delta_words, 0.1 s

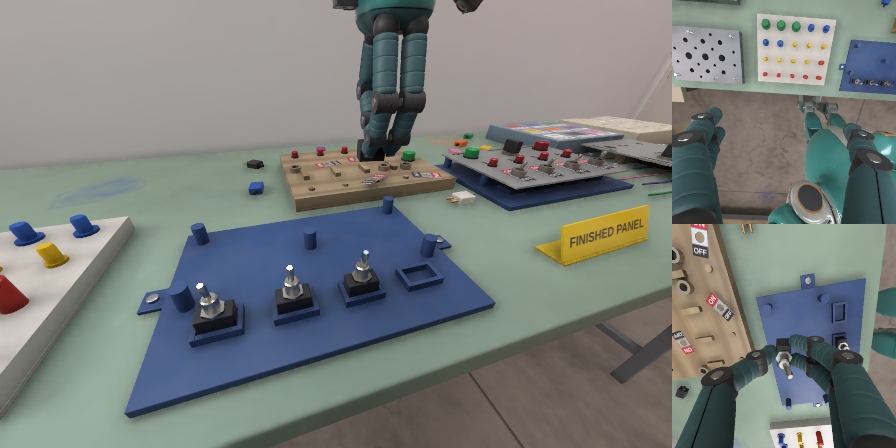R 43 62 262, -1 100 2, 18 2 -98, 11, tips 0 -15 145, 12 13 147, -12 13 146. L -360 -210 4, 0 100 0, 95 0 30, 126, tips 0 75 145, 12 -74 147, -12 -74 147. Base. Head -18 33. Camera 181, 0 55 84, 100 0 0

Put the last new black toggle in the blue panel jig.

R right 23 down 3 near 52 tipnear 1 ccw 4 tipright 1 close 11t500511495i500493497m500493497 L right 0 B500500500 E500499
